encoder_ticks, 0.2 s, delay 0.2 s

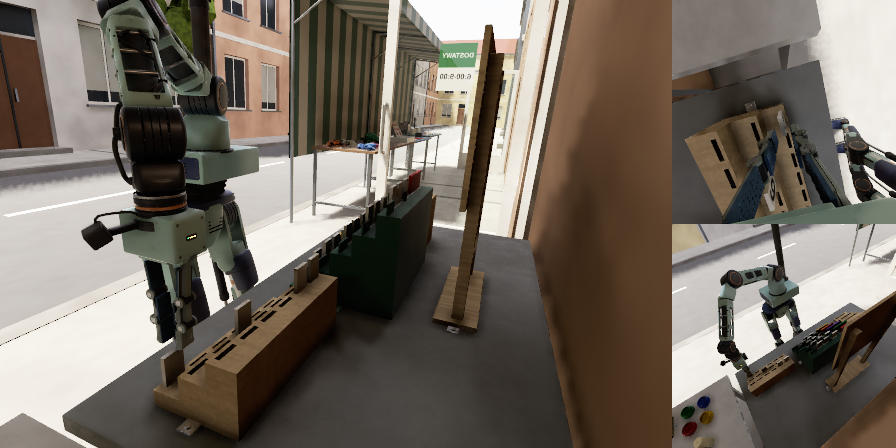R joints 72 66 29 68 -33 55 -126, 380 -516 105, 1 1 -100, -100 4 0, 24. Torso joints 433. Base. Camera 763 -888 422, -33 90 -29, 93 36 4
2866,2801,2384,2817,1674,2668,618,24,433,0,0,2048

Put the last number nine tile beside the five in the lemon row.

2857,2846,2371,2784,1664,2645,613,24,433,0,0,2048
